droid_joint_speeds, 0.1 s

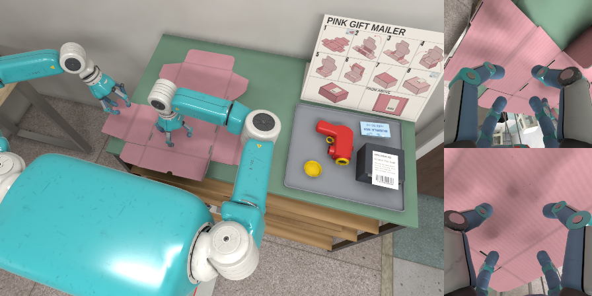R joints 83 18 -69 93 -100 94 84, 394 23 868, 1 1 -100, -100 -9 -1, 79, tips 0 -47 123, 46 0 123, 0 46 123, -46 0 123. L joints 73 75 -68 114 -74 68 51, 426 230 912, 0 -37 -93, 100 -2 1, 47, tips 0 30 123, 30 0 123, 0 -30 123, -30 0 123. Torso joints 382. Base. Camera -16 -289 1723, 42 15 -90, 29 -96 -2

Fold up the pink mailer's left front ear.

[0.00, 0.00, 0.00, -0.01, 0.00, 0.00, -0.01, 0.37, 0.000, 0.000, 0.000, 0.000, 0.000, 0.000, 0.000, 0.000, 0.000, 0.000, 0.000, 0.000, -0.34, 0.47, 0.12, 0.99, 0.04, -0.74, 0.33, 0.62, 0.000, 0.000, 0.000, 0.000, 0.000, 0.000, 0.000, 0.000, 0.000, 0.000, 0.000, 0.000, -0.001, 0.000, 0.000, 0.00]
